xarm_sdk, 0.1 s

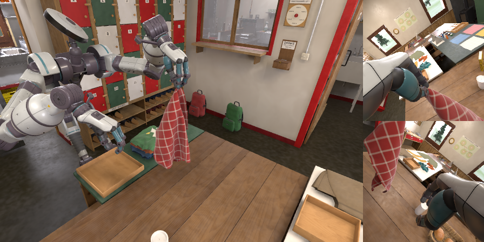R 865 -254 396, 13 5 -99, 93 34 14, 38, tips 22 29 153, 30 87 155, 5 87 154. L 959 28 609, 18 -1 -98, -98 5 -18, 0, tips 21 -48 153, 29 -65 155, 6 -60 154. Base. Camera 1492 -574 902, -56 66 -51, 76 65 2
right.set_servo_cartesian([864.7, -254.3, 396.1, 171.9, 0.0, 110.3])
right.set_gripper_position(269)
right.move_thumb(21.6, 28.8, 153.2)
right.move_index(29.7, 86.9, 154.8)
right.move_middle(5.5, 86.8, 154.2)
left.set_servo_cartesian([959.4, 28.3, 608.8, -169.6, 0.1, -92.7])
left.set_gripper_position(0)
left.move_thumb(21.5, -47.7, 153.2)
left.move_index(29.5, -64.6, 155.3)
left.move_middle(6.1, -60.3, 153.7)
base.move(0.0, 0.0, 0.0)

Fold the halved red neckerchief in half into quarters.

right.set_servo_cartesian([868.3, -251.2, 394.4, 172.2, 0.1, 110.3])
right.move_thumb(21.7, 29.0, 153.2)
right.move_index(29.6, 87.2, 154.9)
right.move_middle(5.5, 86.8, 154.1)
left.set_servo_cartesian([963.6, 32.1, 606.0, -169.9, -0.2, -92.7])
left.move_thumb(23.2, -62.6, 148.1)
left.move_index(29.5, -52.3, 151.0)
left.move_middle(6.4, -56.3, 151.7)
base.move(36.2, 27.9, 0.1)
